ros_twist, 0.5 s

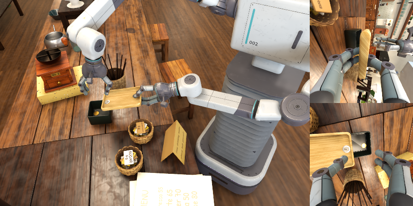R 627 -522 958, 10 -13 -99, 58 -80 16, 65, tips 0 -42 145, 12 40 147, -12 40 147. L 531 -384 919, 57 -78 -26, 16 -21 97, 0, tips 0 9 145, 12 -8 146, -12 -8 146. Camera 1017 95 1592, -54 -43 -72, -59 81 -4

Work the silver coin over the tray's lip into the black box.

right_twist: {linear: {x: 0.000, y: 0.038, z: -0.038}, angular: {x: -0.01, y: -0.01, z: 0.02}}
right_gripper: {position: 0.066}
right_thumb: {thumb_x: 0.000, thumb_y: 0.000, thumb_z: 0.000}
right_index: {index_x: 0.000, index_y: 0.000, index_z: 0.000}
right_middle: {middle_x: 0.000, middle_y: 0.000, middle_z: 0.000}
left_twist: {linear: {x: 0.000, y: 0.000, z: 0.000}, angular: {x: 0.00, y: 0.00, z: 0.00}}
left_gripper: {position: 0.000}
left_thumb: {thumb_x: 0.000, thumb_y: 0.000, thumb_z: 0.000}
left_index: {index_x: 0.000, index_y: 0.000, index_z: 0.000}
left_middle: {middle_x: 0.000, middle_y: 0.000, middle_z: 0.000}
